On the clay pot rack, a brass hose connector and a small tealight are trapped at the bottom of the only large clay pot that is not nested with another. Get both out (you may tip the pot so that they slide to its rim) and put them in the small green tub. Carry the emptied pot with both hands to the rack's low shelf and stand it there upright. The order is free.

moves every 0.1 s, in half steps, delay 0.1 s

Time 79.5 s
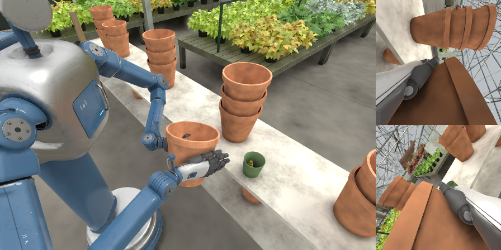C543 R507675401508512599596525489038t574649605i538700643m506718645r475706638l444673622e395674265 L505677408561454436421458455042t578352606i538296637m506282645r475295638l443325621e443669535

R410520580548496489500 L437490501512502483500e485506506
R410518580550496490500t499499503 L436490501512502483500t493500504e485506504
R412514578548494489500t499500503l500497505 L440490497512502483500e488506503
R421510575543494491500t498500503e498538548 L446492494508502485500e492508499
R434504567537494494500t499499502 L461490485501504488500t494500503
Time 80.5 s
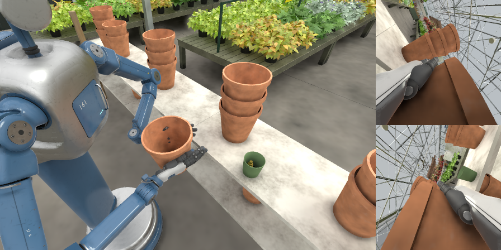C543 R482684415503471596600507499040t578648605i538700643m506718645r475706638l443675620e380686274 L479684422557471423419494442041t575352607i538296637m506282645r475295638l443325621e431665549

Rt498500503 L509480459t496499501
Rt499499503 Lt495499501e505528470
Rt500499502l500495505 Lt496500502e485536476
Ll501504503e473540477
Rt500499502l501495505 Lt497500502e469542476
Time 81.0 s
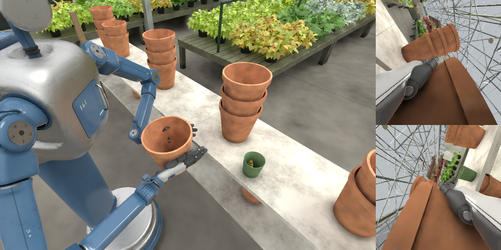C543 R482684415503472596600507499039t576649606i538700643m506718645r475706638l443676619e380686274 L480684422557471423418494442041t577352605i538296637m506282645r475295638l443325621e428666550

Rt500498503l500494506 L507478461482506498500e467542476
Rt500498503l500493507 Ll500504504e465542476
Rt500498503l500495506 Lt497501503l499503504e465542474
Rt502498503l499496505 Lt498501503l499504505e465544472
Rt503497503 Le465544470
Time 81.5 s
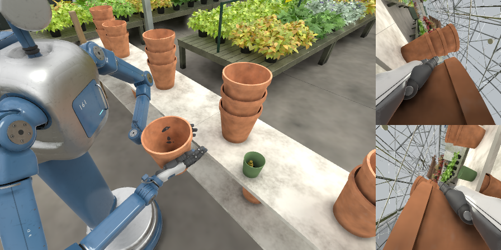C543 R482684415503471596600507499039t576649606i538700643m506718645r475706638l445673622e381685274 L480684422556470423418494443041t577351605i538296637m506282645r475295638l444326620e413672552

Rl498495505 Le464544468
Rt501498502l499494506 Lt498501503e462546465
Rt499499502l499495505 Le462546463
Rt503498502l499497504 Ll499504505e460546461
Rt503497503l498497504 Lt498501503e458546459
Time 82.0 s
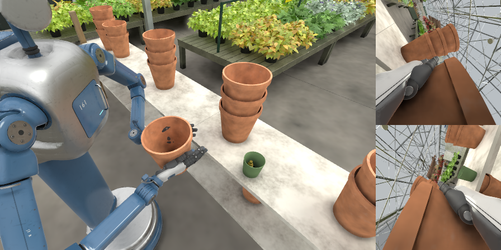C543 R482684414503471596600507499039t576649605i538700643m506718645r475706638l445672623e380685274 L480684421556470423418495443041t578352605i538296637m506282645r475295638l444327621e400676552

Rt504497503 Le459546457
Lt499502504l500504505e459546455
Rt504497503 Le457548453
Rt504497502l499496505 Ll500503505e456548449
Ll500503504e454548446
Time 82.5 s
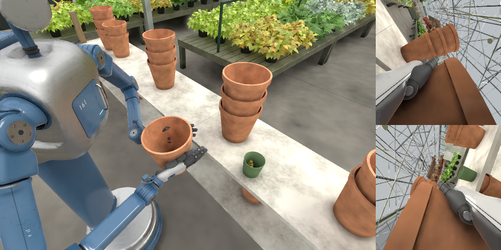C543 R482684414503471596600507499040t579648606i538700643m506718645r475706638l443674621e381685274 L480684422556470422418495443042t578352606i538296637m506282645r475295638l443326621e389680550

Le454546442
L507478461t498500502l500503504e455548440
Lt498500501l500502502e455548436
L509478461e456548432
Rl497495505 Lt497500501l500501501e459544433
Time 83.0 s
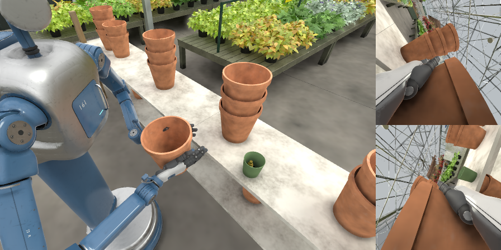C543 R482684414503472596600507499039t578648606i538700643m506718645r475706638l444675621e381685274 L479684421556472422418495443044t583354606i538296637m506282645r475295638l443327623e370685544

hold
Lt498500501
Lt496499501l499501500
Rt505497502l496496504 Ll499501500
Lt498500501l499501499
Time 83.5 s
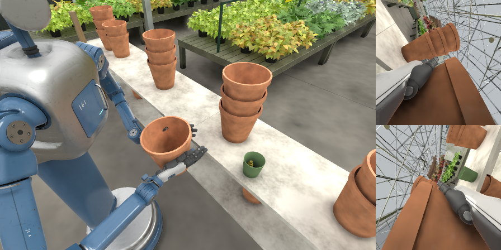C543 R482683414502472596600506499040t578648606i538700643m506718645r475706638l444674622e381685274 L479684421556472422418494443041t577352606i538296637m506282645r475295638l444326622e366686542

Lt500500501
Rt504497502 Ll500500499
R479486544 L509478461t500501502l500500498
R479490544t503497502e508534535 L509484461t499501502l500498496e519540460
R481498544t503498502e508544535 L508492463l499498495e519548460
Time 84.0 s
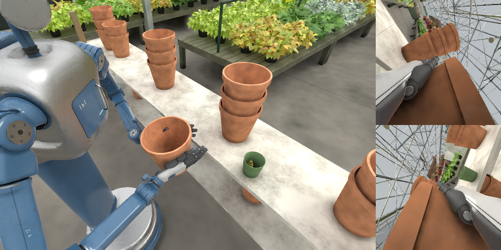C543 R482684414502472596600506499040t579647606i538700643m506718645r475706638l443674621e381685274 L479685421556472422418494443042t579353606i538296637m506282645r475295638l444325621e365687542

R481506546l498497504e508552535 L508500463t498500502l499497494e519556462
R479514546e510556535 L508506463l498498495e523560462
R479522544t503498501e508562533 L508516463l498497494e523568462
R479526544t501499501e508568535 L509524461t499501502l499497494e523574462
R479530544l499493507e508570535 L510530463t499501502l499498494e523576462
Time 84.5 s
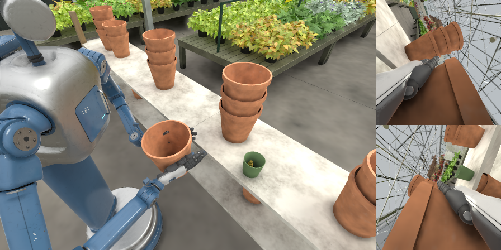C543 R482693414502472596600506499040t580647606i538700643m506718645r475706638l443676619e382694274 L479693421556472422418493443042t580353606i538296637m506282645r475295638l442320614e365695541

R479536544e510568535 L510534463t497500502l498498494e524574463
R479532544l499495505e508568533 L510530463e524572465
R481526544t501498502e506566531 L508530465l498502500e524570467
R479520544e504566531 L508526465t500501502l499505506e522570468
R479522544l499496504e502566530 L508528465l499504506e522570468
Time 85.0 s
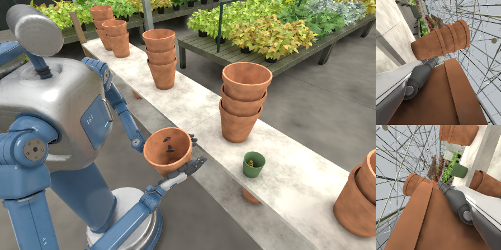C543 R482705414502470595600506500039t578648606i538700643m506718645r475706638l443674621e382703274 L479704421556470423418492443041t578352605i538296637m506282645r475295638l442318607e365705541

R479522544e502566530 L508528465t500502503l499503506e522570466
R479520544t503498502e502566530 L508526465t501502503l499504506e522570466
R479520544513496508500l499495506e502566530 L510526465t500502503l499504507e522570466
R479520544t503498502e502566530 L508524463l499505507e522570466
R479520544e502566532 L508524463l499505507e522570466
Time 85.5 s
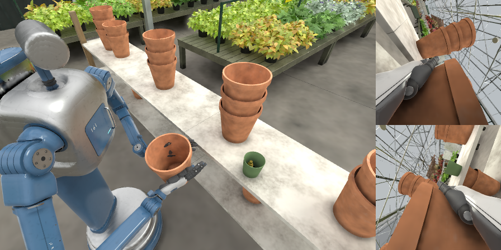C543 R482717414502470595600506499040t580647606i538700643m506718645r475706638l443674620e382717274 L479717421556470423418493443041t577352606i538296637m506282645r475295638l443321613e365719541

R481524544l500496506e504566533 L508524463l498505507e522570466
R481524544t501499501e504566533 L510524463l498505507e522570466
R479522544e504566531 L510524463t502502502l498505507e522570466
R479518546l501495506e504566531 L508522463l499505507e522570466
R479522546l501494507e506566533 L508526463t503502502l499505507e522570466
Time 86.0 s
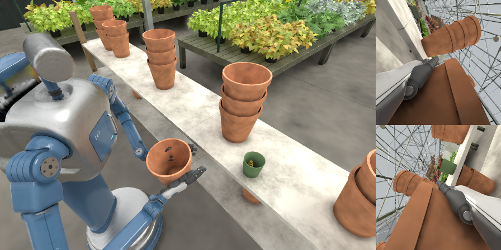C543 R482728414503471596600506499041t583646606i538700643m506718645r475706638l442676619e382728274 L479728421556471423418493443041t577352606i538296637m506282645r475295638l443324618e365730541

R479522546t499500501e506566533 L508526463l499505507e524570465
R479522546t498500501l501494507e506566533 L510524463l499505507e524570465
R479518546l501495505e506566533 L510522463t501502502l500506508e524570465
R479516546t496500502l501496504e508566533 L510520463l500506507e524570465
R479520546t496501502l500496503e508566533 L508524463t499501501l500507508e526572465
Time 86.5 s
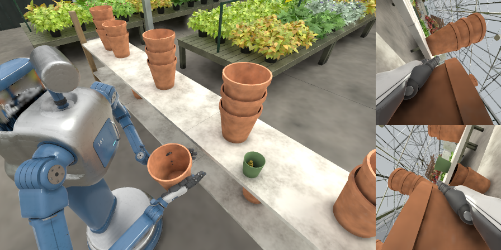C543 R482739414503473596600505499041t581647605i538700643m506718645r475706638l444673623e382737274 L480738421556473422418494443043t580354607i538296637m506282645r475295638l443325621e365738541

R479520546t496501502l499497502e508568533 L508522463t500500501l500505505e526572465
R479522546t496501501l499497501e508568535 L508522463t499500500e526574463
R479522546t495501501l499498500e508568535 L510520463l500501500e524574463
R479526546t496501501l500499499e508568535 L510520463t498499500l500500499e525574461
R481528544t497501501l498499499e506568535 L510516463t499499500l500499498e523574462
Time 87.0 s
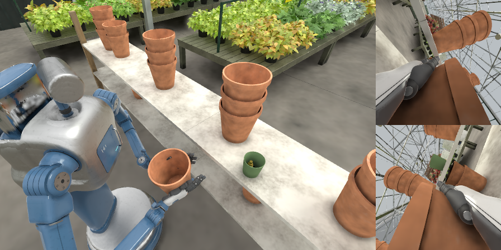C543 R482750415502472596600506500039t577648606i538700643m506718645r475706638l445674620e382750274 L479751421556472422418494443043t579353606i538296637m506282645r475295638l443330626e365751541

R481530542l497500498e506568535 L508518463l500499498e521574462
R481530542t498500501l496501498e504570535 L508518463l500499497e519574462
R481532542t499500501l497498503e502572536 L508518463t495499501l501499497e519574460
R481530542t499500501l497497505e502572538 L508516463l501499497e517574460
R481530544t500499501l498496506e500572538 L508518463t495499501l501499496e517574460
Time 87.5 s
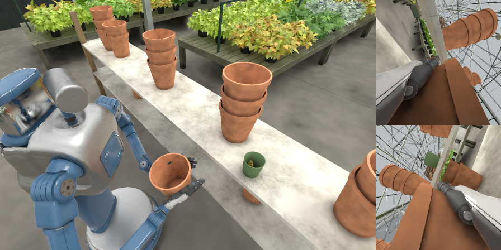C543 R482761415502471596600506500039t578648606i538700643m506718645r475706638l444676617e383761273 L479762421555472422417494444042t579353605i538296637m506282645r475295638l443327623e366763542

R481528544t501499501l498496506e500572538 L508516463t496499501l501498495e517574460
R481524542l499495506e500572538 L510514463t496499501l500499496e519574462
R483516542t497500501l499494507e496570536 L510510463e518572464
R481506542t499499501l499493508e496560534 L510502465t498500502l499502502e520562464
R481496544t501499501l499493508e496546534 L508494465l499503504e520548464
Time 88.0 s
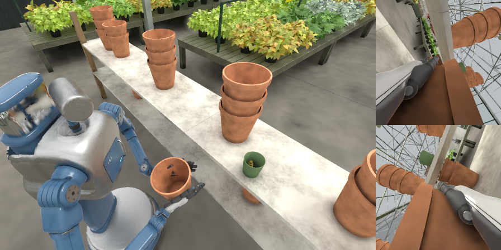C543 R482770415502470595600505500039t575649606i538700643m506718645r475706638l443675619e383770274 L479770421556471422418492444041t577351605i538296637m506282645r475295638l444322614e365772541

Rt502499501l499495506 L508488465t498501502l499503505
Rl499495506 Lt497500502l500503506
Rt503498501l499495506 Lt496500502l501504507
Ll501507509
Rt504498501 Ll500506507
